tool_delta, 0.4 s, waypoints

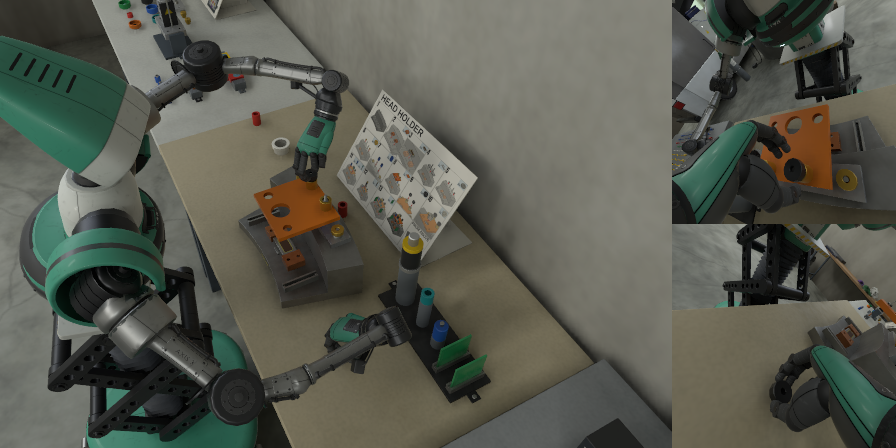R 12 1140 635, -1 100 0, -83 -1 56, 25, tips 15 27 124, 24 66 125, 6 68 125, -10 43 56, -22 42 51. L -68 929 1035, 2 100 0, 52 -1 86, 44, tips 15 -17 124, 24 -76 125, 6 -76 126, -10 -41 65, -22 -40 58. Base. Camera 1168, 0 74 67, 100 1 0

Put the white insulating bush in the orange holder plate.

R484514451500500500485t503533487i497483494m500483493r500500500l500500500 L527523473500501485531t500515500i500484500m500484499r500500500l501500501 B500500500
